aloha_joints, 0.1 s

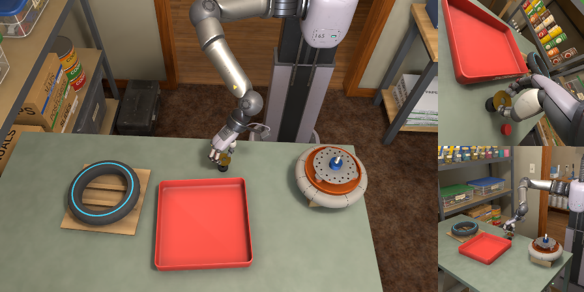R joints 113 61 46 104 -124 -71 107, 516 -323 67, 0 0 -100, 59 -81 0, 28, tips 13 20 104, 19 59 105, 5 62 105, -8 36 47. Torso joints 831. Base. Camera 1129 -301 984, -58 -3 -81, -5 100 0
[1.969, 1.057, 0.809, 1.817, -2.163, -1.242, 1.872, 0.35, 0.013, 0.020, 0.104, 0.019, 0.059, 0.105, 0.005, 0.062, 0.105, -0.008, 0.036, 0.047, 0.831, 0.000, 0.000, 0.000]

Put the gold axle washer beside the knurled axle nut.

[1.967, 1.057, 0.808, 1.815, -2.162, -1.247, 1.887, 0.17, 0.014, 0.032, 0.101, 0.019, 0.055, 0.104, 0.005, 0.055, 0.103, -0.008, 0.036, 0.047, 0.831, 0.000, 0.000, 0.000]
